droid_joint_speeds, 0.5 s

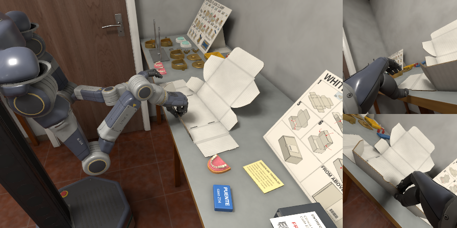R joints 14 21 -10 114 7 -87 -1, 514 -221 50, 19 1 -98, 98 1 19, 0, tips 17 37 124, 24 50 125, 6 48 123, -10 43 56, -22 42 51. L joints 19 19 -75 95 -69 -69 95, 546 33 51, 82 1 -57, -54 -32 -78, 58, tips 15 -11 125, 21 -84 126, 4 -84 125, -13 -84 122, -27 -83 111. Torso joints 534. Base. Camera 163 -815 598, 37 69 -62, 87 -49 -3

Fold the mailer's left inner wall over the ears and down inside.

[-0.05, 0.38, -0.01, -0.33, 0.02, -0.42, 0.05, 1.00, -0.003, 0.001, -0.001, 0.000, 0.000, 0.000, 0.000, 0.004, 0.002, 0.000, 0.000, 0.000, 0.000, 0.000, 0.000, 0.00, 0.00, 0.00, 0.00, 0.00, 0.00, 0.00, 0.39, 0.000, 0.000, 0.000, 0.000, 0.000, 0.000, 0.000, 0.000, 0.000, 0.000, 0.000, 0.000, 0.000, 0.000, 0.000, 0.000, 0.000, 0.000, 0.000]
